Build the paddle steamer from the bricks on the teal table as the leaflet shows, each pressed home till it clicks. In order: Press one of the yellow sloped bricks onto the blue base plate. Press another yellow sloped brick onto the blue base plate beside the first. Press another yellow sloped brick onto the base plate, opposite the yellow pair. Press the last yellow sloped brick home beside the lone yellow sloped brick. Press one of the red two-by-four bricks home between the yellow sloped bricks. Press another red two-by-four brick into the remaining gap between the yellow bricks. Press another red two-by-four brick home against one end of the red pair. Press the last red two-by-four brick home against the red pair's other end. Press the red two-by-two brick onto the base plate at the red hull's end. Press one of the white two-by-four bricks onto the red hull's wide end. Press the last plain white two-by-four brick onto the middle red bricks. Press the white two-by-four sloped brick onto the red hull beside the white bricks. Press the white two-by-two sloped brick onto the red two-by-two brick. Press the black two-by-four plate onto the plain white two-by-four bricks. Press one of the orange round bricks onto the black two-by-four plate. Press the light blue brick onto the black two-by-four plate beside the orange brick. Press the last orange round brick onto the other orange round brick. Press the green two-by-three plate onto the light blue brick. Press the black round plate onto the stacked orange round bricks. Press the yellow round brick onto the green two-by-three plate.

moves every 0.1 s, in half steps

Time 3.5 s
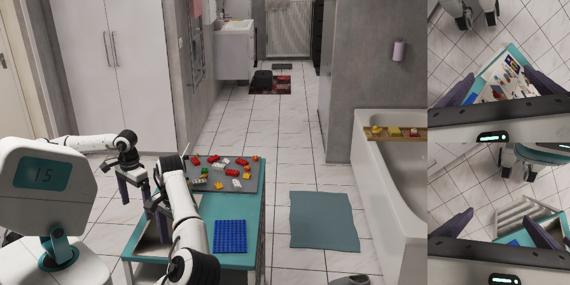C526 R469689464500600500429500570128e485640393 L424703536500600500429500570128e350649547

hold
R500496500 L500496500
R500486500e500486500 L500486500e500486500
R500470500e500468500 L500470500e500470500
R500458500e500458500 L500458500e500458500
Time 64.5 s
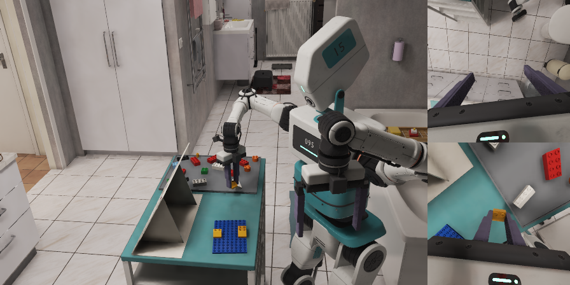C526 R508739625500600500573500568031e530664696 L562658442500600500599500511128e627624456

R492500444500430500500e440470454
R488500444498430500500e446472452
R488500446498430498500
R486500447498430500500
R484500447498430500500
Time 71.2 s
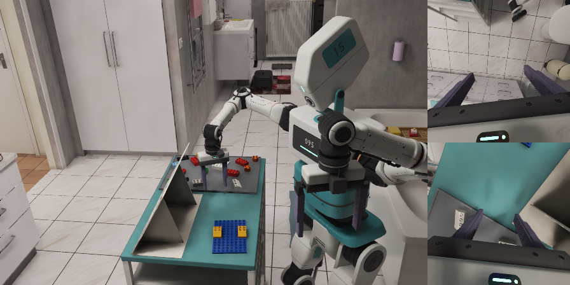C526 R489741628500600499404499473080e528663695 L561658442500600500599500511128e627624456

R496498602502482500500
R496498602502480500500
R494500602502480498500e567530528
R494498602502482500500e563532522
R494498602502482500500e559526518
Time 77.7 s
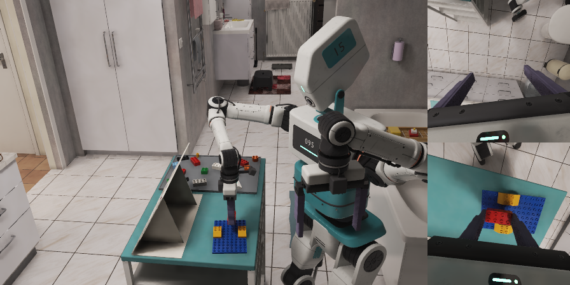C526 R506740568500600501494501400063e496653639 L561658442500600500599500511128e627624456

R505512470
R503512482
R500508492
R500506496
R500504498500498500500
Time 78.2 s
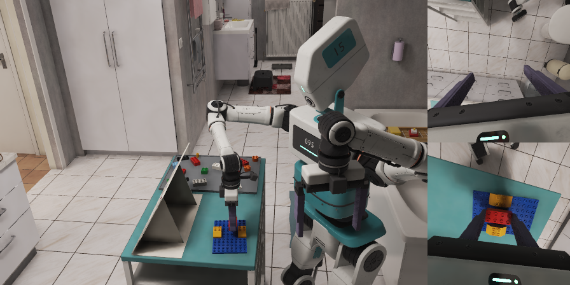C526 R506743563500600500495500400063e495654634 L561658442500600500599500511128e627624456

hold
hold
R502508502
R502516502
R500520500
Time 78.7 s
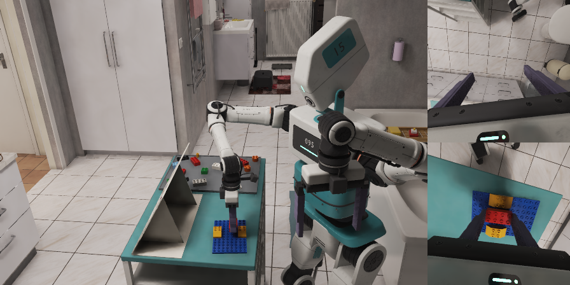C526 R507745563500600500496500400063e495656634 L562658442500600500599500511128e627624456

R500520500
R502518500
R502516500
R502512500
R500508500
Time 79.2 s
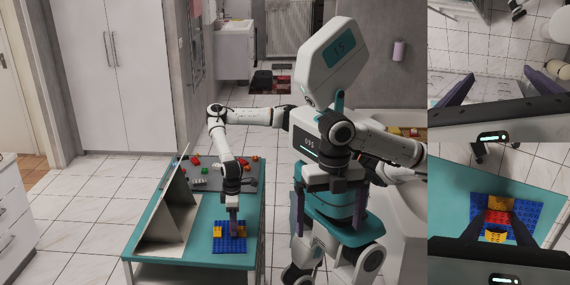C526 R507750563500600500496500400063e495658633 L561658442500600500599500511128e627624456

R500508498
R500510498
R500514500
R500522500
R500530500
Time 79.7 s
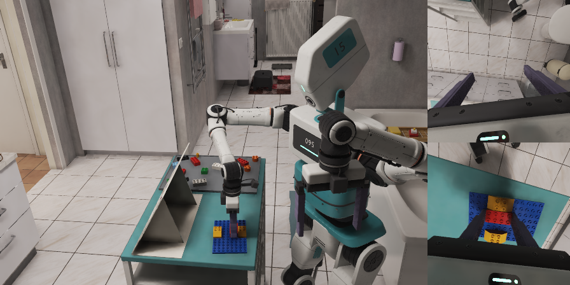C526 R507751563500600500496500400063e495659633 L562657442500600500599500511128e627624456

R500536500
R500532500
hold
hold
R500518500e500500498
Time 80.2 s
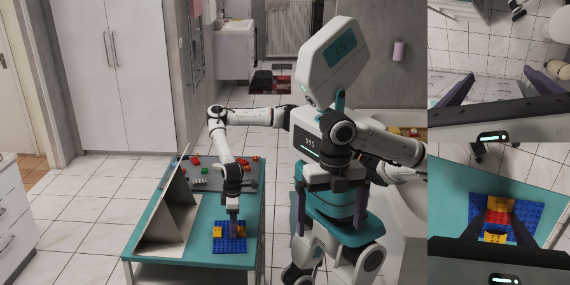C526 R507751563500600500496500400063e495659632 L562658442500600500599500511128e627624456

R500504500500500500511
R500502500
R500500500
hold
hold
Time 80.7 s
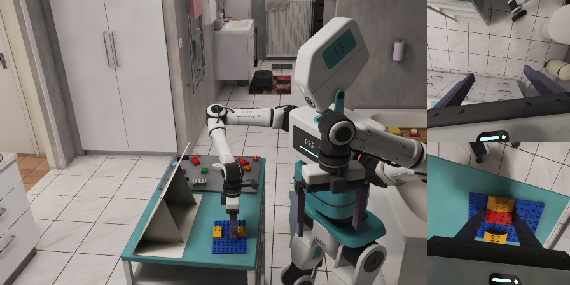C526 R507751563500600500496500400074e495658632 L561657442500600500599500511128e627624456

hold
R500498500
R500490502
R500478504
R500464510500504500500
R499456522500508498506
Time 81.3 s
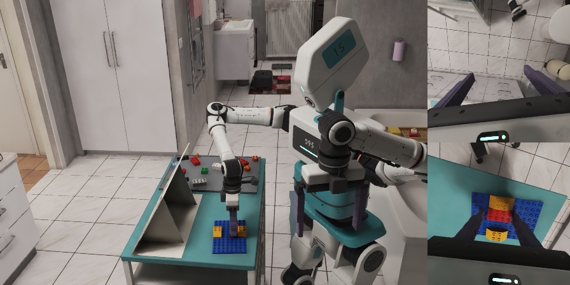C526 R507747564499600500495500400074e495656634 L561658442500600500599500511128e627624456

R496456546500516500500
R497462570500524500500
R497476588500532500500
R496492596500540498500
R498500600502546498500e534500601
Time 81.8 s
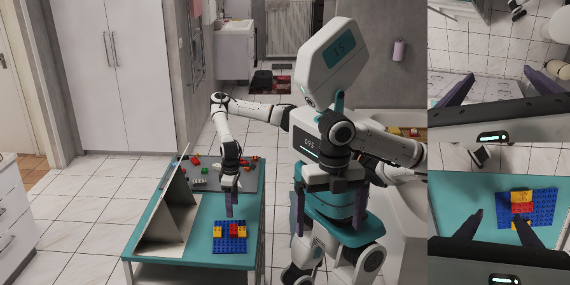C526 R506739580499600499474499403080e500653656 L562658442500600500599500511128e627624456

R502502600502548500500
R506502598502550500500
R508502600502552500500
R508500600502554500500
R510500598502556498500
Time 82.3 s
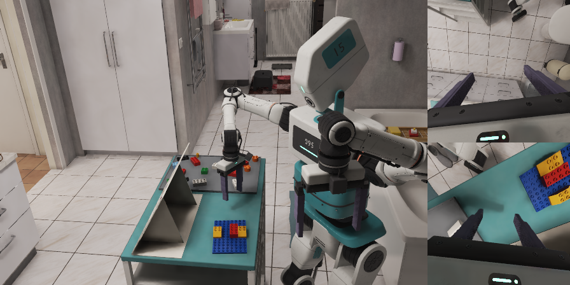C526 R508739608499600499432499426080e516658685 L561658442500600500599500511128e627624456

R510502598502558498500
R512502601502558500500
R514502601502558500500
R514502599502558500500
R514502599502558500500e623552537
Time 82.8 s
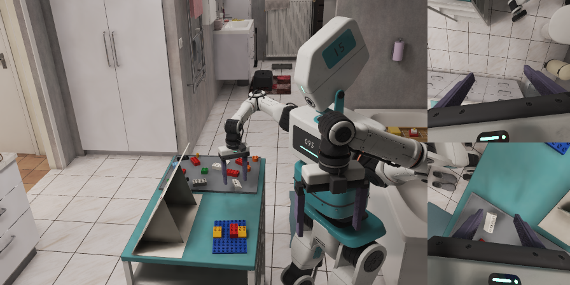C526 R512739638500600499402500478080e548670704 L562658442500600500599500511128e627624456

R514500601502558500500
R514500599502556498500
R514502601502554498500
R514502601502554500500
R516502601502552500500
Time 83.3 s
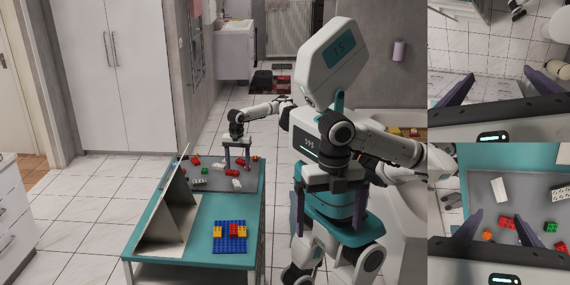C526 R516739665500600499405500531080e579680707 L561658442500600500599500511128e627624456

R516502599502548500500e574486493
R516502599502544500500e560470492
R515504593502540500500e548474492
R513508585502534500500e536490491
R511512570502526500500e524498493
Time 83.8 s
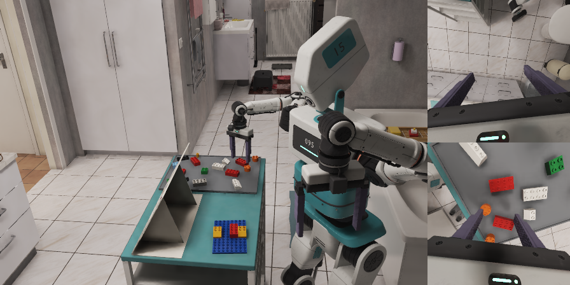C526 R521741690500600499425501566080e595676704 L562658442500600500599500511128e627624456

R508512552502518500500e516502495
R505512532502510500500
R503512516502504500500
R502508506
R500504502
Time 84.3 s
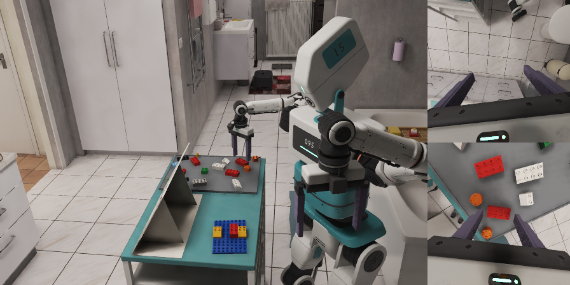C526 R522744699500600500431500573080e598676703 L561658442500600500599500511128e627624456

hold
hold
R500512500
R500524500
R500530500
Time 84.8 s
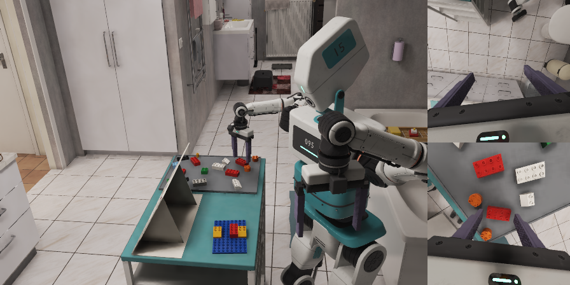C526 R522746699500600500431500573080e597676703 L562658442500600500599500511128e627624456

R500528500500500500460e500510498
R500520500500500500460
R500510500500500500460
hold
hold
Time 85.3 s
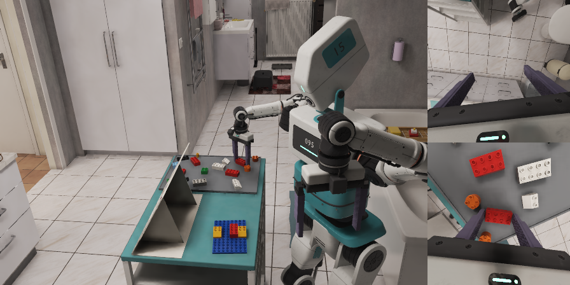C526 R522751699500600500431500573072e597677703 L561658442500600500599500511128e627624456

R500498500500500500460
R500500500500500500490
R500500500500500500490
R500500500500500500490
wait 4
R500490500
R500476498
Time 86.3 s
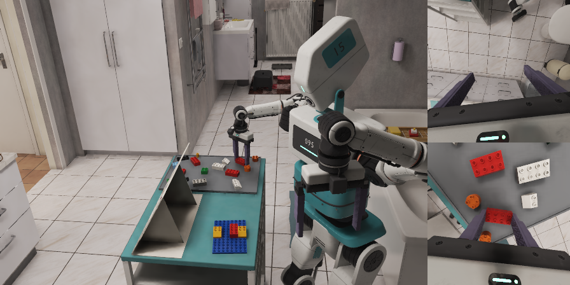C526 R522750699500600500431500573063e597677703 L561658442500600500599500511128e627624456

R500462496
R498452488500502500500e498494502
R493456462500506498500e486500505
R488468434502508498500e468500509
R485484413502510498500e456496512
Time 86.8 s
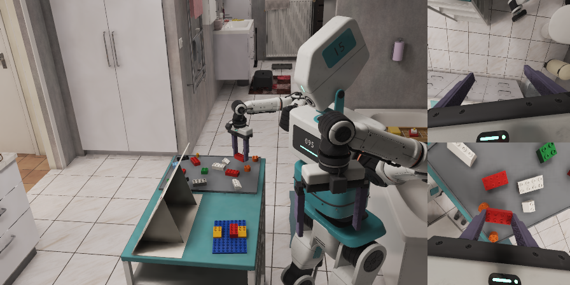C526 R521739688501600502435499576063e594676705 L561657442500600500599500511128e627624456

R484496401500514498500e441496514
R484500397500516498500e427498513
R482500397500516498500e414496511
R482500397500518498500e406492509
R484500395500520498500e392486500
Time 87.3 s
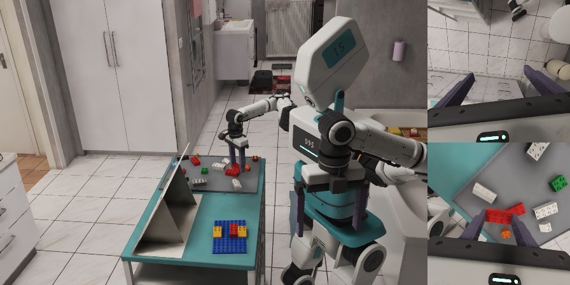C526 R516739660503600503447499585063e573674708 L561658442500600500599500511128e627624456

R484500395500520498500e386480494
R482500395498520498500e379474480
R482500397498520498500e377470467
R482498397498522498500
R482500395500522498500
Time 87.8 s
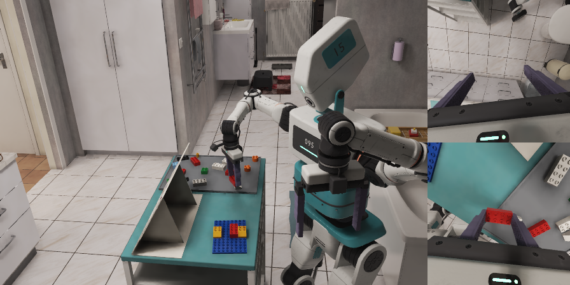C526 R511739632506600503465499594063e539666701 L561658442500600500599500511128e627624456

R482500395500522500500
R482500395498520500500
R482500395498520498500e411470415
R482498395498520498500
R482498395498520498500
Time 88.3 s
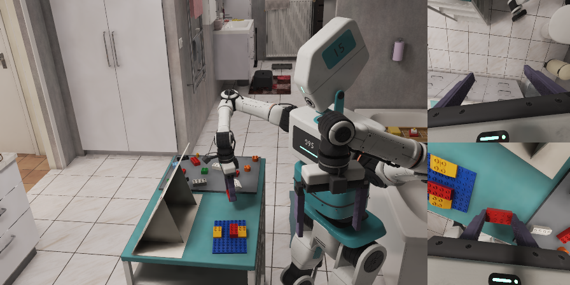C526 R506739603508600502483499599063e510658678 L561658442500600500599500511128e627624456

R484500395498520498500
R482500397498518500500
R482500397498516500500
R482500397498516498500
R483500407498512498500e477496409
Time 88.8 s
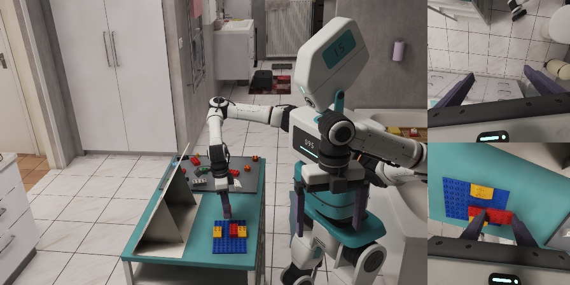C526 R501739575510599501499500600063e497657651 L561658442500600500599500511128e627624456

R487502421498510500500
R490508442498508500500
R491512460
R495514480
R498516494
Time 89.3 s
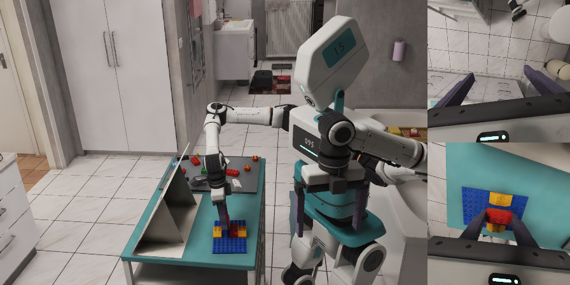C526 R499742563511599500504500600063e495658637 L561658442500600500599500511128e627624456

R500514500500502500500
R500508500
R500504500500500500500
hold
hold
hold
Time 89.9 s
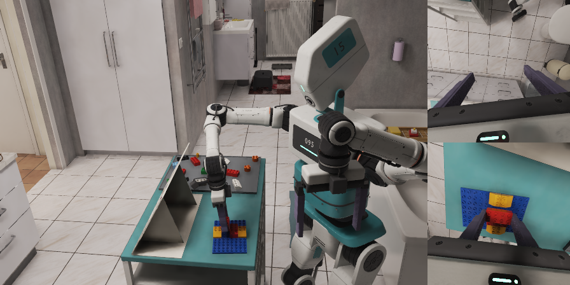C526 R499743563511599500504500600063e495659636 L561658442500600500599500511128e627624456

R500508500
R500516500
R500518500500498500500
R498512500
R498506500
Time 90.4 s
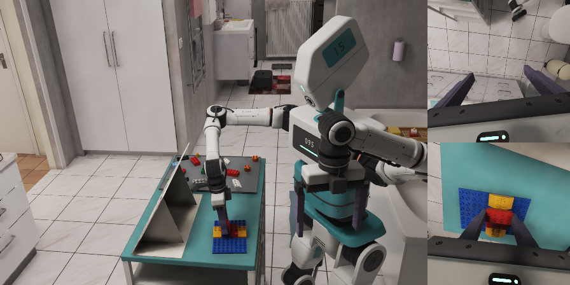C526 R499746563511599500503500600063e495660636 L561658442500600500599500511128e627624456

R498504500500500502500
R500506500500500506500
R500508500500500510500
R500510500499500514500
R502512500501500514500
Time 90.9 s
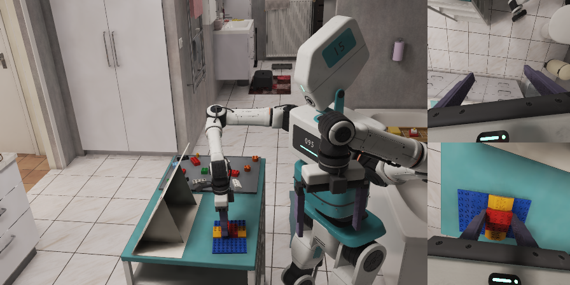C526 R498748563504600499503500600063e495660635 L561658442500600500599500511128e627624456

R502514500502500510500
R500516500
R500518500
R500522500
R500530500
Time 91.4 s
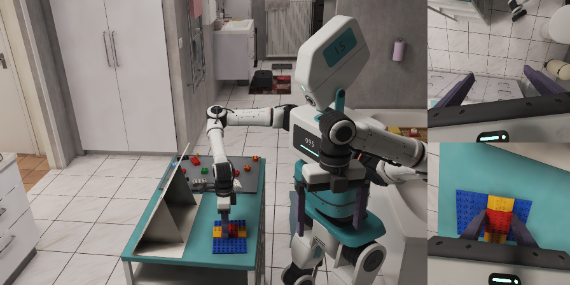C526 R499751563499600500503500600063e495661634 L562657442500600500599500511128e627624456

R500536502
R500532502
hold
hold
R500516500
R500504500500500498511
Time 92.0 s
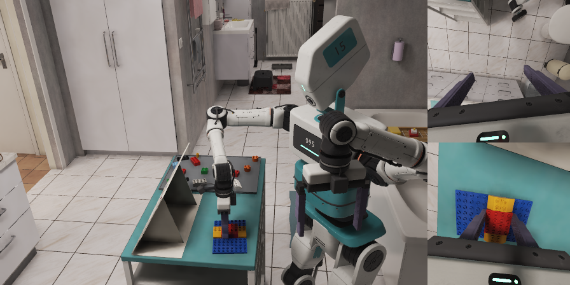C526 R499751563499600500503500600063e495661634 L562658442500600500599500511128e627624456

R500500500
R500500500500500500500
hold
hold
hold
hold
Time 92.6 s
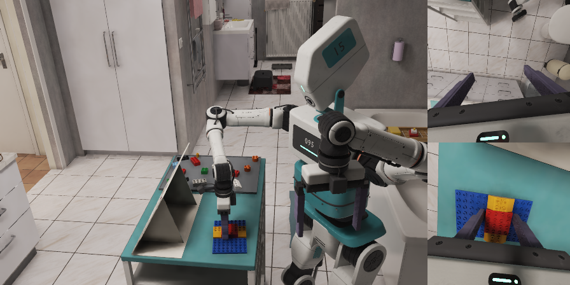C526 R499751563500600500503500600074e495661634 L561657442500600500599500511128e627624456

R500490502
R500478506e502480506
R501466514
R503458528500498500500
R502458552500496500500
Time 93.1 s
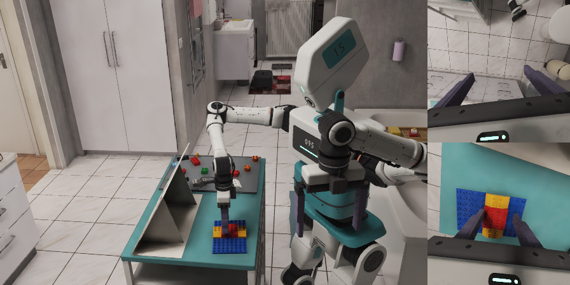C526 R499745566499600500503500600074e495656639 L562658442500600500599500511128e627624456

R503466574500496498500
R503476590500494498500
R502486598502492500500
R504494602502492500500
R504498602502492498500
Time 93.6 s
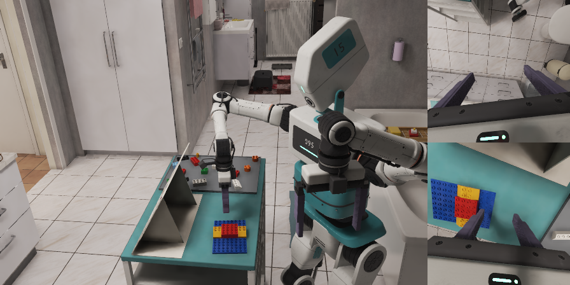C526 R500739587499600499497501600074e503655664 L561658442500600500599500511128e627624456

R502502604502492498500
R500502602502492500500
R498502602502490500500
R492500602500490500500
R488502604500490500500
